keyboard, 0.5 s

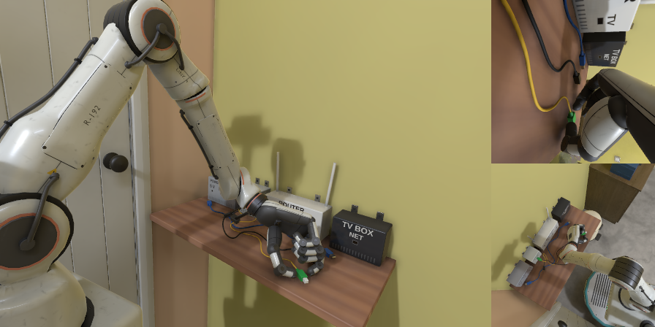R 160 402 554, 21 64 -74, 96 0 27, 14, tips 23 41 155, 24 92 157, 9 62 106, -14 57 94, -30 55 84. Base. Camera 1228, 1 23 97, 100 -5 0

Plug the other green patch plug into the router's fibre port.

> d1 x8 thumb 0 4 0 index 1 -6 1
